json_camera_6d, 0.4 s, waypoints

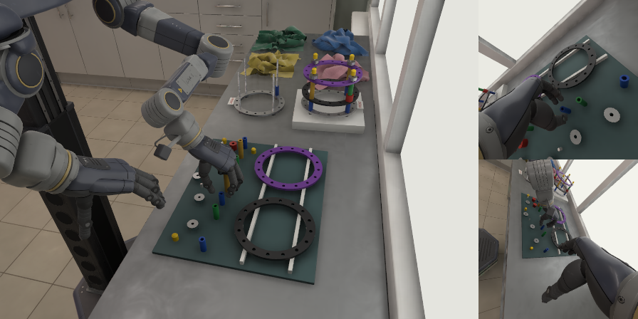R -196 88 590, 4 79 62, 76 -43 49, 96, tips 15 -12 123, 21 106 124, 4 106 125, -13 107 122, -28 104 102. L -44 71 859, 4 78 62, -99 -7 15, 27, tips 15 -25 125, 24 -68 126, 6 -68 125, -10 -40 66, -21 -39 59. Base. Camera 641, -4 -79 -62
{"right": {"position": [-0.196, 0.088, 0.590], "rotation": [-0.651, -0.446, 0.614, 0.757, -0.430, 0.492], "gripper": 0.096, "thumb": [0.015, -0.012, 0.123], "index": [0.021, 0.106, 0.124], "middle": [0.004, 0.106, 0.125], "ring": [-0.013, 0.107, 0.122], "little": [-0.028, 0.104, 0.102]}, "left": {"position": [-0.044, 0.071, 0.859], "rotation": [-0.163, 0.617, -0.770, -0.986, -0.069, 0.154], "gripper": 0.027, "thumb": [0.015, -0.025, 0.125], "index": [0.024, -0.068, 0.126], "middle": [0.006, -0.068, 0.125], "ring": [-0.010, -0.040, 0.066], "little": [-0.021, -0.039, 0.059]}, "base": [0.000, 0.000, 0.000]}

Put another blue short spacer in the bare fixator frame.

{"right": {"position": [-0.196, 0.087, 0.590], "rotation": [-0.651, -0.446, 0.614, 0.757, -0.430, 0.491], "gripper": 0.096, "thumb": [0.015, -0.012, 0.123], "index": [0.021, 0.106, 0.124], "middle": [0.004, 0.106, 0.125], "ring": [-0.013, 0.107, 0.122], "little": [-0.028, 0.104, 0.102]}, "left": {"position": [-0.043, 0.084, 0.869], "rotation": [-0.164, 0.617, -0.770, -0.986, -0.068, 0.155], "gripper": 0.027, "thumb": [0.015, -0.025, 0.125], "index": [0.024, -0.067, 0.125], "middle": [0.006, -0.068, 0.125], "ring": [-0.010, -0.040, 0.066], "little": [-0.021, -0.039, 0.060]}, "base": [0.000, 0.000, 0.000]}
